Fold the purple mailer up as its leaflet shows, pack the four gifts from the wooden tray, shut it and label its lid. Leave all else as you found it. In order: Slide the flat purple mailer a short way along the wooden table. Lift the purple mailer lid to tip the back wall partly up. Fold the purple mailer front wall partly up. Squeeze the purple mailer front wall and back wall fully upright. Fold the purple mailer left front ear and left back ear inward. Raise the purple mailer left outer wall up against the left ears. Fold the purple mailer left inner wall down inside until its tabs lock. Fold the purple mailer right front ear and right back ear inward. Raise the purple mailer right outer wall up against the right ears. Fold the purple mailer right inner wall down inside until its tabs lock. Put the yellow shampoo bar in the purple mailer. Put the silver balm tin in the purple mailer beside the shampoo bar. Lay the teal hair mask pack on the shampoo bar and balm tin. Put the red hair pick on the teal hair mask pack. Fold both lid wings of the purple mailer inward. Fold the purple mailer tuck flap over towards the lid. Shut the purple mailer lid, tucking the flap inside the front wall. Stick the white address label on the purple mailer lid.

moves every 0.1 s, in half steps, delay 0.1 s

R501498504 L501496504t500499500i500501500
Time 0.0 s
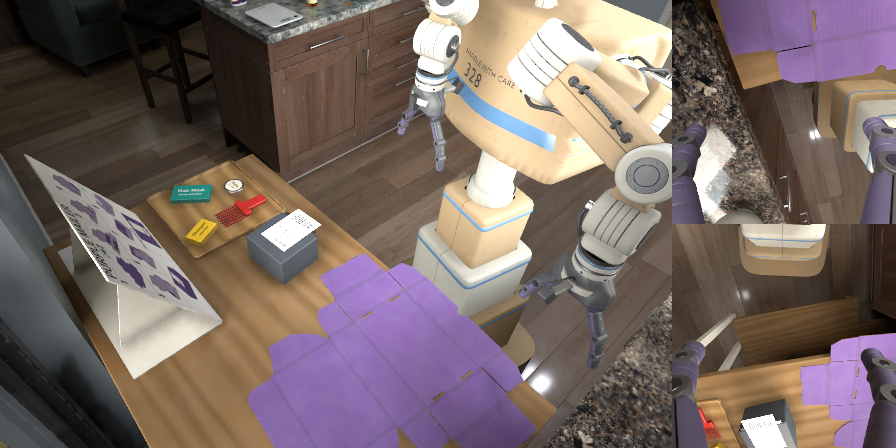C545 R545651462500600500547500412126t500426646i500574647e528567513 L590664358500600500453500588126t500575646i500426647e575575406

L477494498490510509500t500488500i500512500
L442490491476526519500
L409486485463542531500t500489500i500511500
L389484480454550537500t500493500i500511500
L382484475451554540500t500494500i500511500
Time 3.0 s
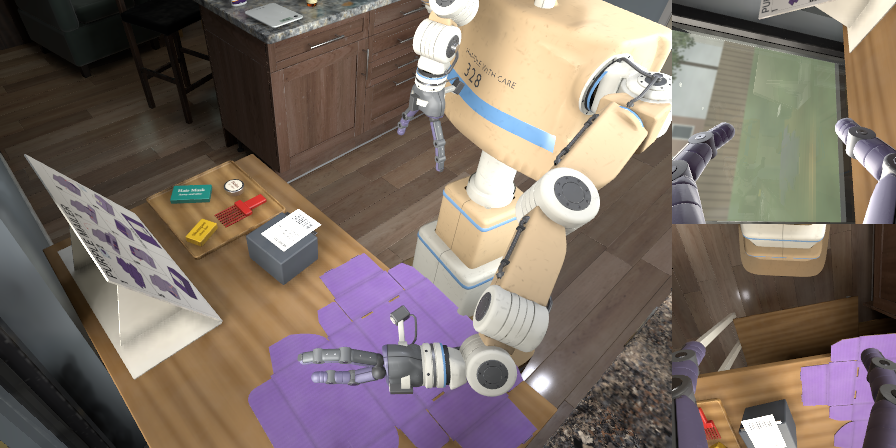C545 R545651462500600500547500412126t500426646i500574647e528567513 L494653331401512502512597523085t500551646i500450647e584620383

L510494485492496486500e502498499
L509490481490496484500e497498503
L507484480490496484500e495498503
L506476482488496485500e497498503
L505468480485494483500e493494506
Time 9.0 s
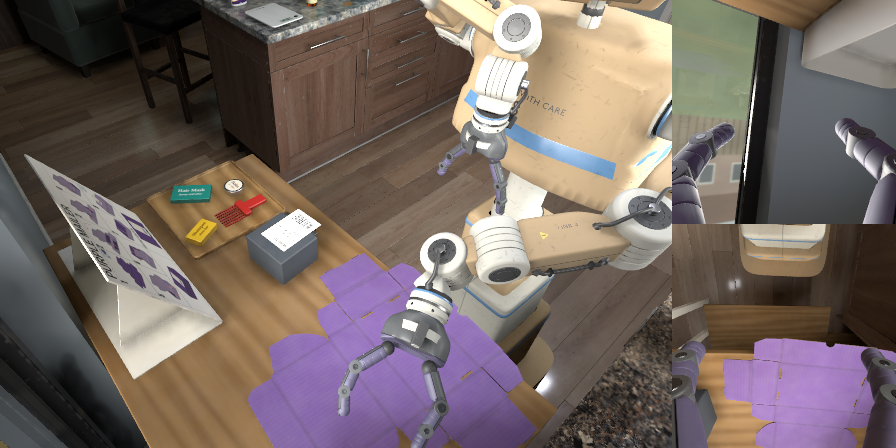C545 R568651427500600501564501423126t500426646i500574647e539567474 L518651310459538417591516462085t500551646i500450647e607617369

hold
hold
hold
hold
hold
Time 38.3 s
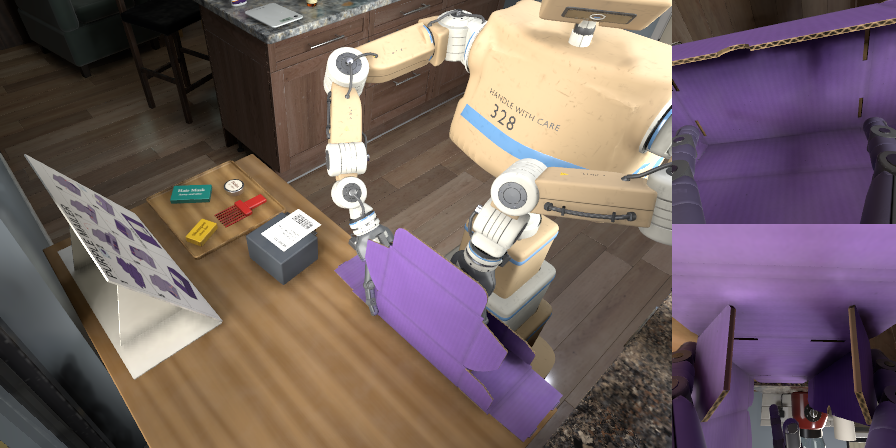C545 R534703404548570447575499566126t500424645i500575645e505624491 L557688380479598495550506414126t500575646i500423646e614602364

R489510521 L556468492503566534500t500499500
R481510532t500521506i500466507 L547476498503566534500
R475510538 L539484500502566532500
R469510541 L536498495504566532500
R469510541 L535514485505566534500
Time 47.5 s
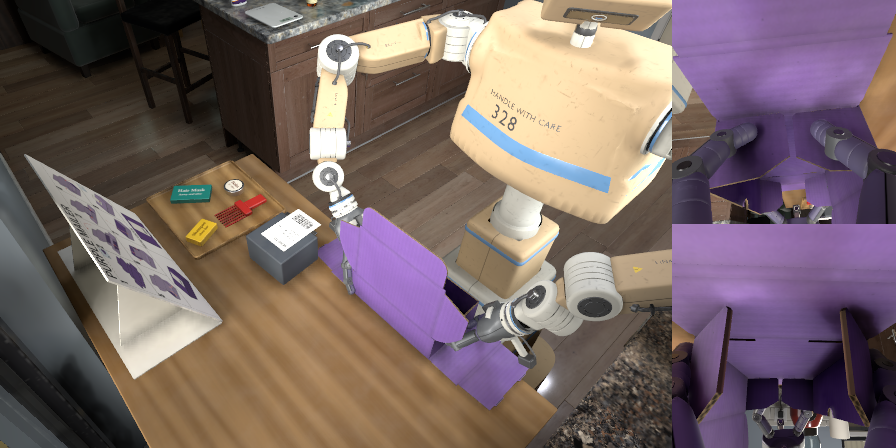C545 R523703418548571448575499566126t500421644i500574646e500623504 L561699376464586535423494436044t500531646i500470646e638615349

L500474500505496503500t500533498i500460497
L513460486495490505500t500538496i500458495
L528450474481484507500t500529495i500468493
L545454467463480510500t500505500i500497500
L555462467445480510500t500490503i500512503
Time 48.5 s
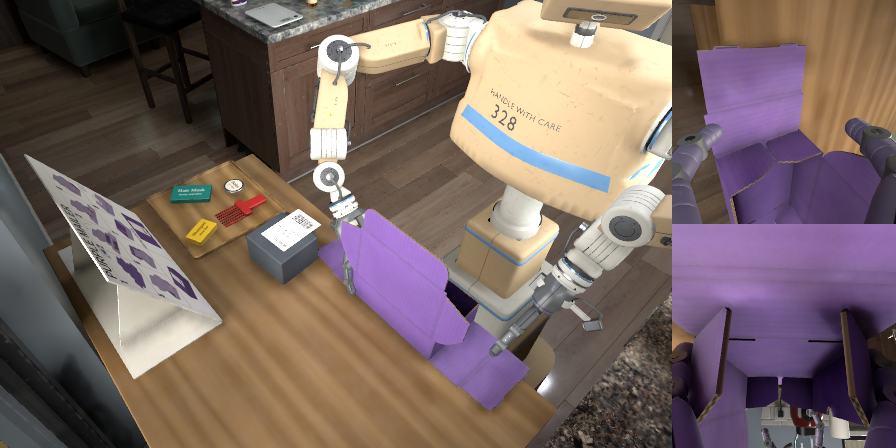C545 R523703417548571447575499566126t500421644i500574646e500623503 L579685363450582472443445439102t500559646i500441647e647602348

L533562500
L516558500
L508544498
L504524499
L502508501
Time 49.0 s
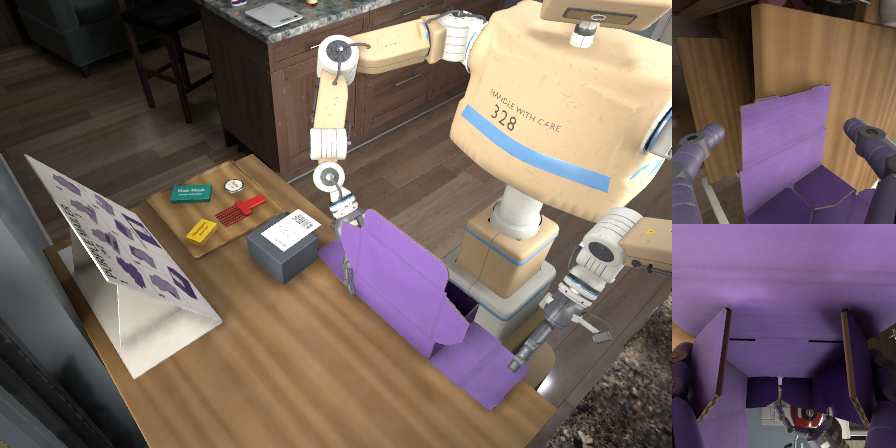C545 R523703417547571447575499566126t500421644i500574646e500623503 L587699361450577460446436445100t500558646i500442647e642614348

hold
hold
L492498494
L484496486
L480484480499506502500e533492493
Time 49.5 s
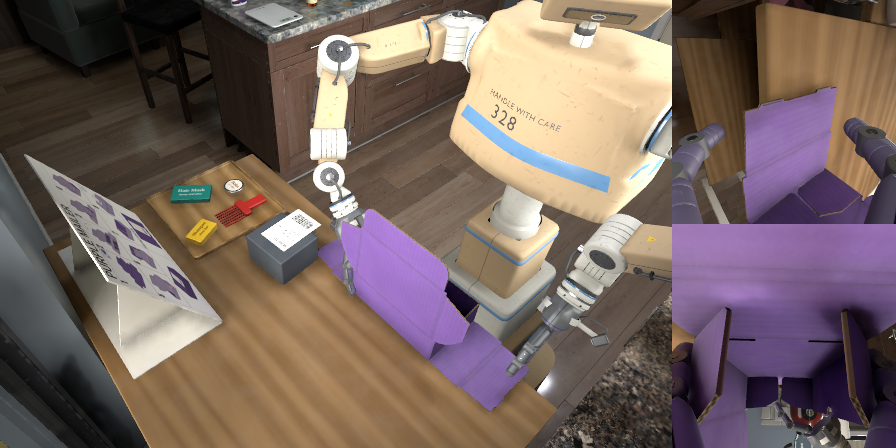C545 R523703417548571447575499566126t500421644i500574646e500623503 L586701360450577460446436445100t500558646i500442647e644616347

L481470482499514504500
L486454495502524506500
L489438507502532508500
L488434518501538510500
L485436522503538510500i500502500
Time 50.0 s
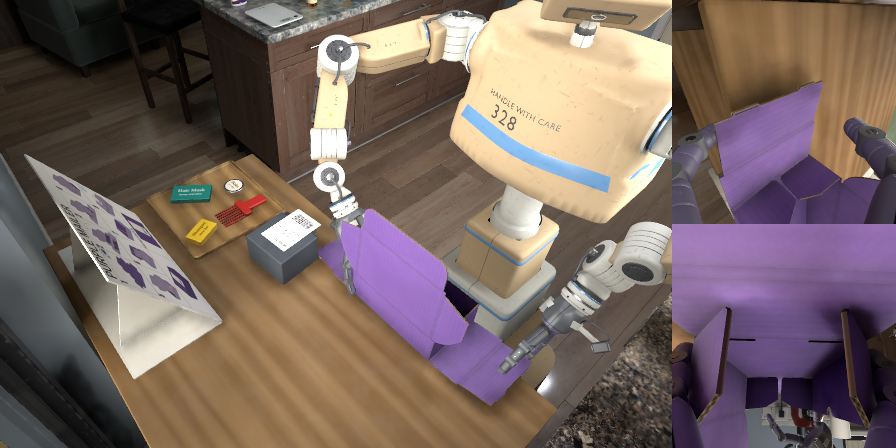C545 R523703417547571447575499566126t500421644i500574646e500623503 L582692358442575468441435453101t500558646i500441646e659613345

L480440526506540507500
L474446527509542502500
L461454525517548493500i500503501
L451462519526550487500
L444472508538532478500e428464500
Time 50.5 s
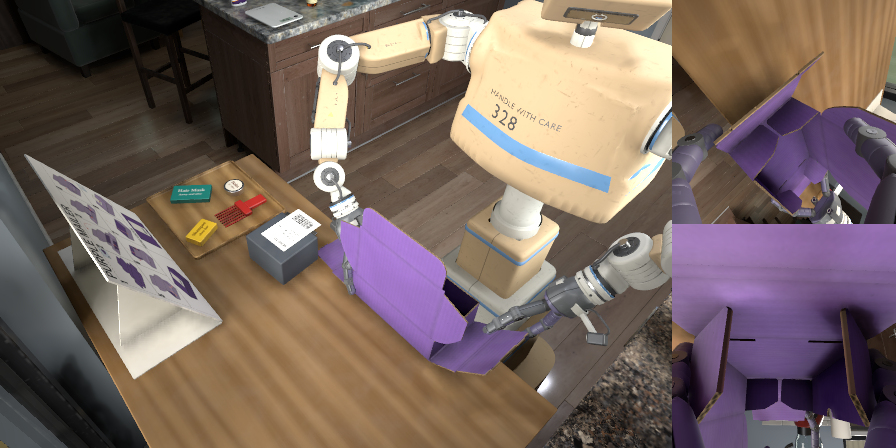C545 R523703417547571447576499566126t500421644i500574646e500623503 L575678364434575497428435473102t500558646i500440646e670609346

L442482499544504472500i500504501
L448482499541474477500
L461482508532454487500i500504500
L465482526520446499500
L468484537509448504500
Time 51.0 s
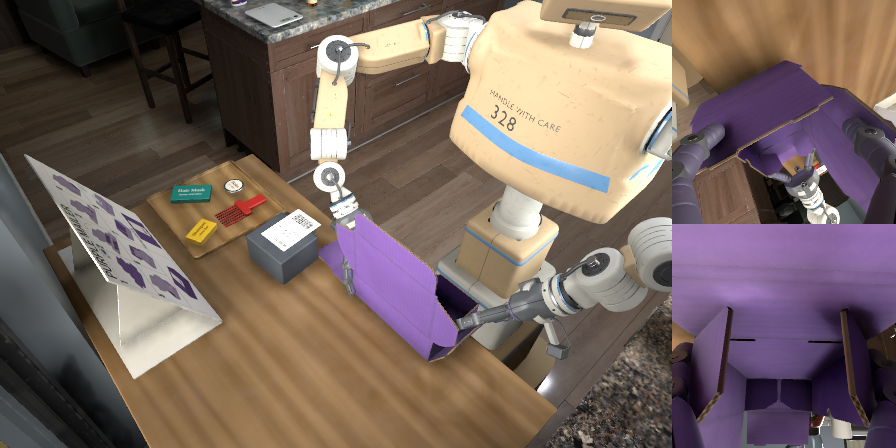C545 R523703417547571447576499565126t500421643i500574646e500623504 L561673366445581523421460453098t500557646i500442647e654603347

L479488530503468505500t500503499
L491494515501488502500t500504499i500501500
Li500500501
L501498502500500500500t500504499i500499500
Rt500522507i500465507 Lt500504500
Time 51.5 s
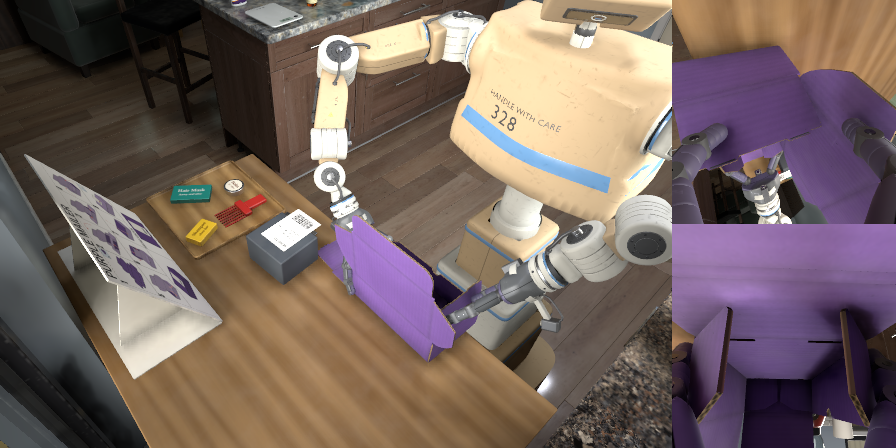C545 R523703417547571447576498565126t500421643i500574646e500623504 L557671370440579512436462433096t500557646i500444647e651603347

L502500499504496499500t500496500i500505500
L509508496517478493500t500488500i500511500
L518516491532456487500i500511500
L523520492539446484500t500492500i500511500
L522518498541446483500t500496500i500512500e505510497
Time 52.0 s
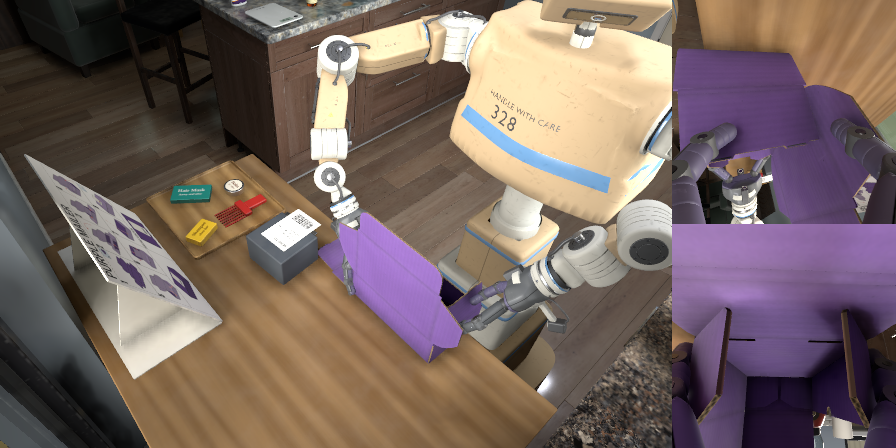C545 R523703417547571447576499565126t500421643i500574646e500623504 L559674369442580512450477416076t500546646i500453647e652605347

L524518504543444483500t500496500i500512500e502506499
L522516507541442483500t500495500i500505500
L521516511541444483500t500492500i500505500
L521514515543444484500t500495500i500508499
L518512520543446484500t500486498i500522495
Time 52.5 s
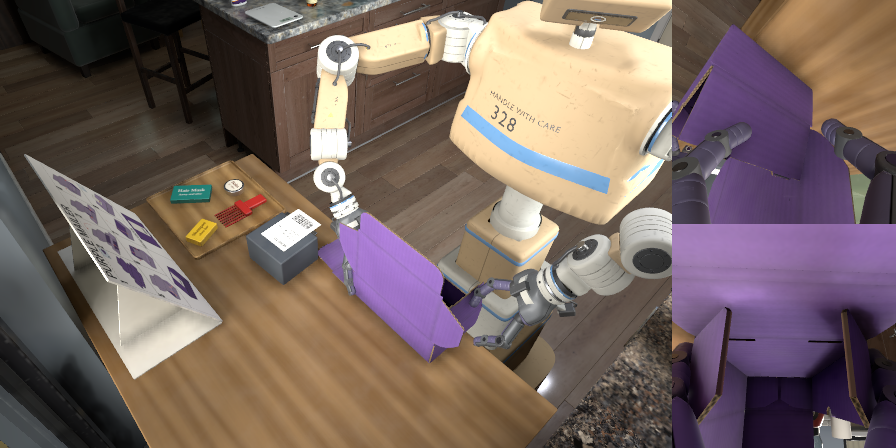C545 R523703417547571447576499565126t500421643i500574646e500623503 L565679370447583516498517402056t500538646i500466647e654607346

L514510523543444484500t500478495i500533489
L508508529545444484500t500499500i500494501
L500510533546446486500t500507502
L492512533539456490500i500477506
L485514531530468494500i500484502
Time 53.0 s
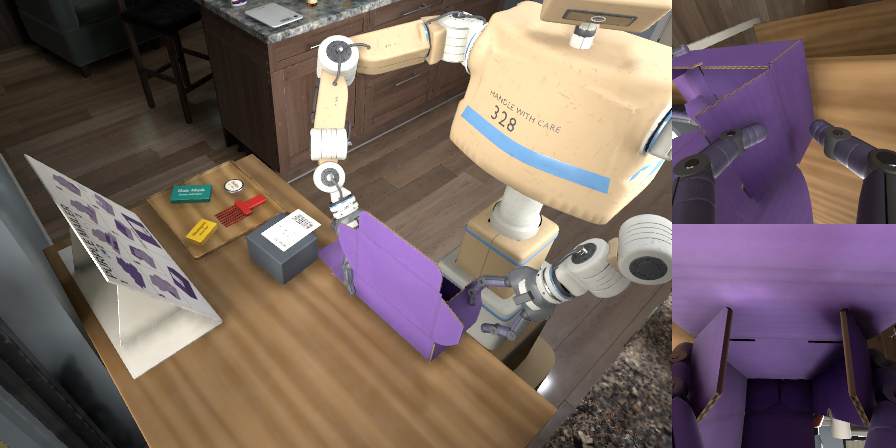C545 R523703417547571447575499566126t500421643i500574646e500623503 L567682376449582524546550427039t500531646i500476645e655612346

L479512524514482496500i500485502e473506501
L478514518500494494500i500484502
L479514516492500492500i500486502
L483518513490502492500
L486518508488502493500
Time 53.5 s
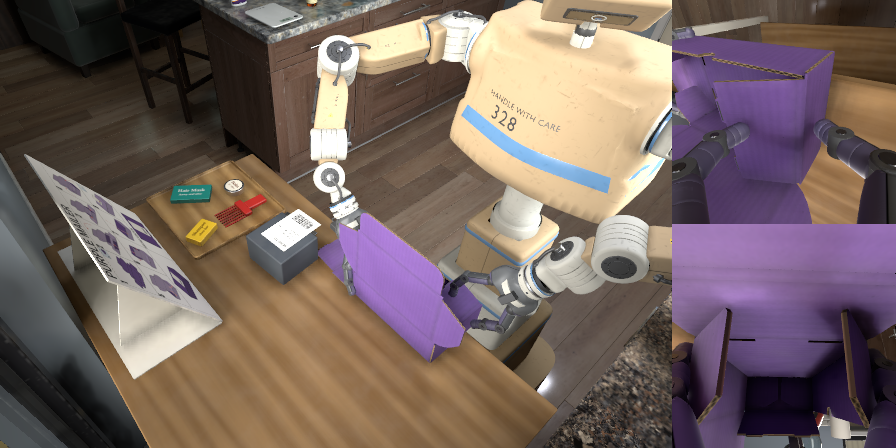C545 R524703417547571447575499566126t500421643i500574646e500623503 L562686381451584523557551436055t500533646i500462647e648614347

L487518507490500492500i500498501
L493512504493500496500i500501500
L499504502i500504500
Li500506500
Li500507500
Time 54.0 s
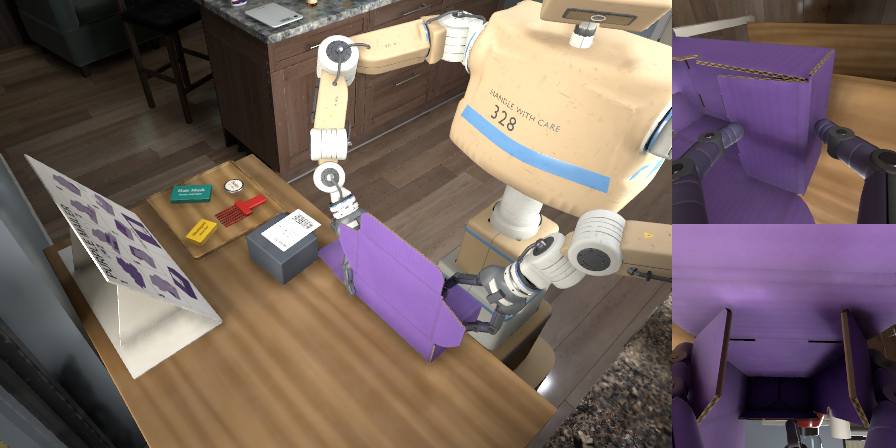C545 R524703417547571447575499566126t500421643i500574646e500623503 L560690382454587519558546433059t500534646i500458647e641614348

L501500502499500498500i500509500
Ri500466507 L498502501495500495500i500509499
L495504497490500492500i500510499
L495504497487500489500
L498504499484500486500i500508499
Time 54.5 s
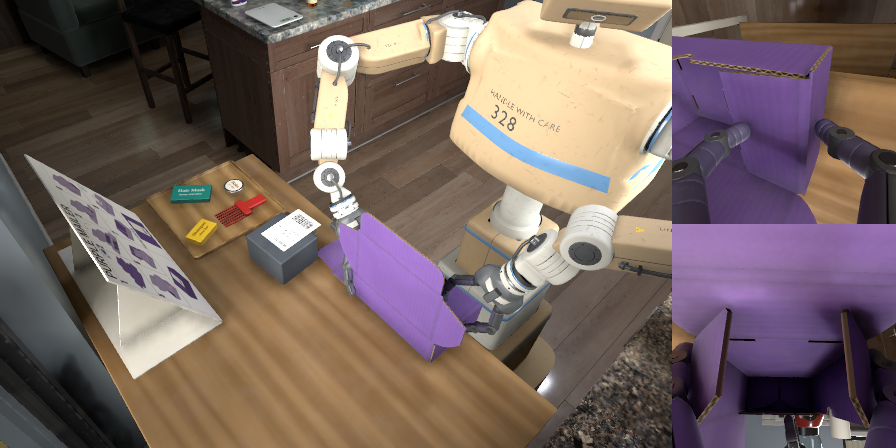C545 R524703417547571447575499566126t500421643i500574646e500623503 L559691381457589515560541431053t500534646i500464647e638613349

L498504501484500486500i500507499
L498504499484500486500i500508499
L499504498484500486500i500507499
L499504498484500486500
L500504500484500488500
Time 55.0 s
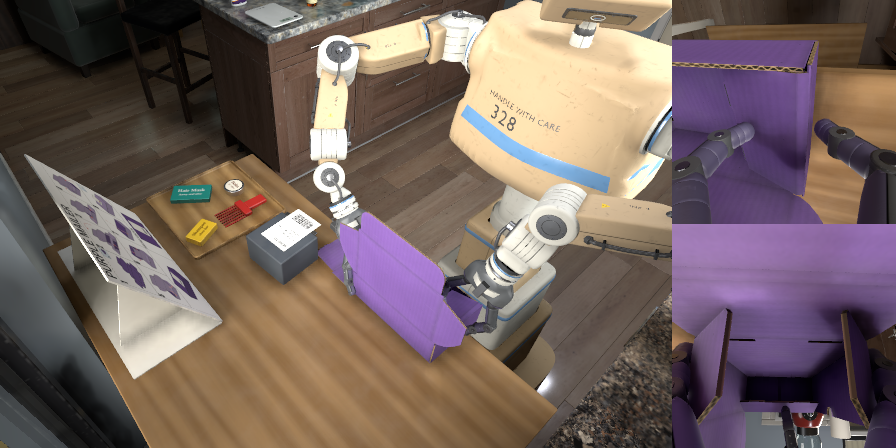C545 R524703417547571447575499566126t500421643i500574646e500623503 L558692381469595503563523426050t500534646i500468646e627609354

L499504498485500490500
L499504498490498492500
L499504498492498494500
Li500503500
L502500499498500499500i500502500
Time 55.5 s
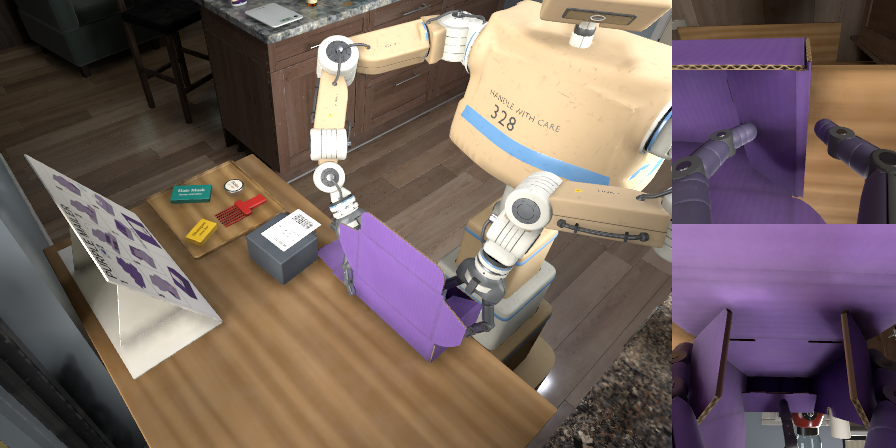C545 R524703417547571447575499566126t500421643i500574646e500623503 L558693380476597494565511425047t500534646i500470646e619607360

hold
Li500501500
Lt500495500
Lt500488500i500500501
L502498501501500502500t500496500i500502500
Lt500498499i500508499
